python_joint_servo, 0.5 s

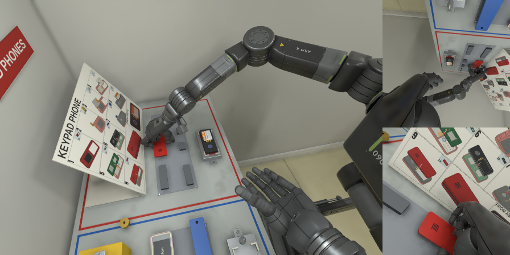R joints 98 40 -118 72 -99 34 -146, 647 -268 857, 0 0 -100, 99 16 0, 32, tips 15 15 108, 16 79 109, 6 44 74, -10 40 66, -21 39 60. L joints 135 52 -131 131 20 0 -56, 432 32 1125, 69 -70 17, 33 52 79, 96, tips 15 25 116, 21 -117 117, 4 -119 118, -13 -119 114, -27 -113 96. Torso joints 273. Base. Camera 526 195 1470, -1 -67 -74, -100 4 -3
right.servo_j([1.714, 0.692, -2.063, 1.257, -1.735, 0.595, -2.549])
right.gripper.move(0.032)
right.move_thumb(0.015, 0.015, 0.108)
right.move_index(0.016, 0.079, 0.109)
right.move_middle(0.006, 0.044, 0.074)
right.move_ring(-0.010, 0.040, 0.066)
right.move_little(-0.021, 0.039, 0.060)
left.servo_j([2.358, 0.909, -2.289, 2.295, 0.350, 0.005, -0.978])
left.gripper.move(0.096)
left.move_thumb(0.015, 0.025, 0.116)
left.move_index(0.021, -0.117, 0.117)
left.move_middle(0.004, -0.119, 0.118)
left.move_ring(-0.013, -0.119, 0.114)
left.move_little(-0.027, -0.113, 0.096)
torso.move(0.273)
base.move(0.000, 0.000, 0.000)

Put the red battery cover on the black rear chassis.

right.gripper.move(0.024)
right.move_thumb(0.016, 0.020, 0.107)
right.move_index(0.017, 0.074, 0.108)
right.move_middle(0.005, 0.044, 0.074)
left.move_thumb(0.014, 0.025, 0.116)
left.move_ring(-0.013, -0.118, 0.114)
left.move_little(-0.028, -0.115, 0.093)
